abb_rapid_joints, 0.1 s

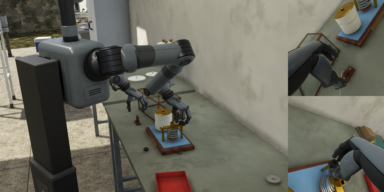R joints 85 39 -113 103 66 -85 160, 537 -139 129, 0 -1 -100, 34 -94 1, 30, tips 17 23 124, 26 70 124, 6 70 124, -13 40 66. L joints 31 65 -57 102 75 -34 -16, 549 226 91, 0 -1 -100, -62 78 -1, 68, tips 17 -4 124, 27 -89 125, 6 -89 125, -16 -88 121. Torso joints 831. Base. Camera -629 -1216 837, 61 71 -34, 74 -67 -6
T_ROB_R: MoveAbsJ [85.1,38.7,-112.8,103.1,65.9,-84.9,159.9], vmax, fine, tool0;
T_ROB_R: g_MoveTo 30.3;
T_ROB_R: Set_thumb [16.9,23.1,123.5];
T_ROB_R: Set_index [25.6,70.0,124.3];
T_ROB_R: Set_middle [5.6,69.9,124.4];
T_ROB_R: Set_ring [-13.1,40.4,66.5];
T_ROB_L: MoveAbsJ [31.5,65.3,-57.3,101.7,75.4,-34.1,-16.3], vmax, fine, tool0;
T_ROB_L: g_MoveTo 68.0;
T_ROB_L: Set_thumb [16.9,-4.4,123.7];
T_ROB_L: Set_index [27.4,-88.8,124.6];
T_ROB_L: Set_middle [5.6,-88.9,124.7];
T_ROB_L: Set_ring [-16.3,-88.5,121.1];
Set_torso [830.9];
Set_base [0.0,0.0,0.0];

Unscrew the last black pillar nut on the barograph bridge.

T_ROB_R: MoveAbsJ [84.9,38.4,-112.6,102.7,65.9,-84.9,159.8], vmax, fine, tool0;
T_ROB_R: g_MoveTo 30.2;
T_ROB_R: Set_thumb [17.1,22.6,123.5];
T_ROB_R: Set_index [25.7,69.9,124.4];
T_ROB_R: Set_ring [-13.3,40.3,65.8];
T_ROB_L: MoveAbsJ [31.5,65.2,-57.3,101.5,75.7,-34.0,-16.5], vmax, fine, tool0;
T_ROB_L: g_MoveTo 67.9;
T_ROB_L: Set_thumb [16.8,-4.5,123.7];
T_ROB_L: Set_index [27.4,-89.3,124.6];
T_ROB_L: Set_middle [5.6,-89.1,124.7];
T_ROB_L: Set_ring [-16.1,-88.7,121.1];
Set_base [-0.1,0.0,0.0];
